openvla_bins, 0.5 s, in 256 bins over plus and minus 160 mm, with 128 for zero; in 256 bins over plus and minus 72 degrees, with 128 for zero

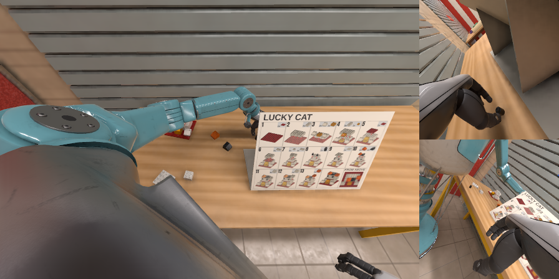R 354 347 371, -10 49 86, -57 -74 36, 60, tips 15 10 125, 21 84 126, 4 85 125. L 228 -31 709, 0 61 79, -99 13 -10, 17, tips 15 -24 125, 15 -70 126, 7 -43 74. Base. Head 45 52. Camera 586, 0 -61 -79

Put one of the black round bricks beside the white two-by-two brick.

128 128 128 128 128 128 158 128 128 128 128 128 128 128 128 128 128 138 141 128 128 128 44 128 128 128 128 128 128 128 128 128 128 128 128 128 128
